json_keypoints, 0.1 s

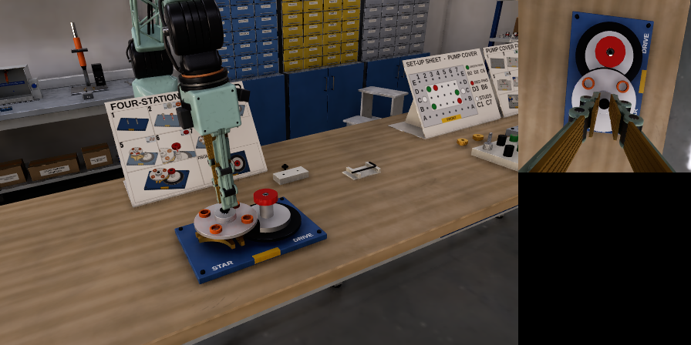R 810 2 123, 0 7 -100, 100 0 0, 19. Camera 1469 -189 494, -84 34 -43, 41 91 -6
{"arm": {"points": [810.5, -6.2, 242.9, 790.4, 2.1, 123.3, 829.7, 2.2, 123.1]}}

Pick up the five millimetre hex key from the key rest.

{"arm": {"points": [806.8, 33.6, 264.0, 777.8, 41.2, 145.3, 825.9, 41.4, 143.3]}}
